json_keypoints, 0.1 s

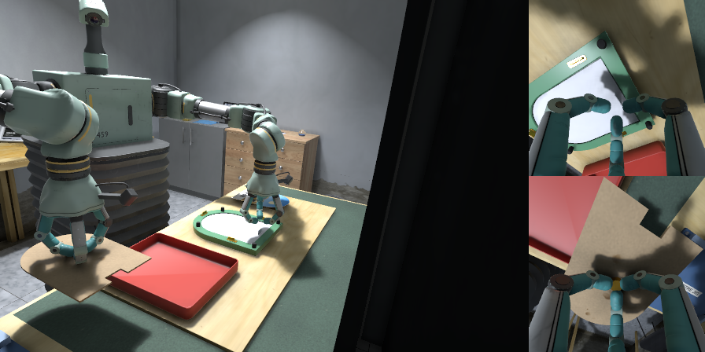R 474 -316 123, 0 0 -100, 14 -99 0, 12, tips 0 -15 132, 12 7 132, -12 6 132. L 570 127 59, 0 1 -100, 99 14 0, 19, tips 0 17 133, 15 -9 132, -15 -9 133. Base. Camera 984 -553 443, -50 82 -30, 84 54 8
{"right": {"points": [474.4, -316.4, 242.9, 472.0, -299.8, 123.0, 476.4, -331.8, 122.8], "thumb": [0.0, -15.3, 132.0], "index": [12.1, 6.8, 131.8], "middle": [-11.7, 6.4, 131.9]}, "left": {"points": [570.3, 126.7, 179.4, 589.7, 130.1, 59.4, 550.9, 124.6, 59.4], "thumb": [0.0, 17.5, 132.6], "index": [15.3, -9.1, 132.5], "middle": [-14.9, -9.1, 132.7]}, "base": [0.0, 0.0, 0.000]}

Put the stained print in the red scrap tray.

{"right": {"points": [474.4, -316.4, 243.0, 472.8, -305.9, 123.1, 475.6, -325.8, 122.9], "thumb": [0.0, -6.9, 126.0], "index": [0.7, 0.3, 122.7], "middle": [-0.6, 0.0, 123.7]}, "left": {"points": [570.4, 126.6, 171.6, 590.0, 130.0, 51.7, 550.8, 124.4, 51.6], "thumb": [0.0, 18.0, 132.5], "index": [15.5, -9.1, 132.4], "middle": [-15.0, -9.2, 132.6]}, "base": [0.1, -0.1, 0.000]}
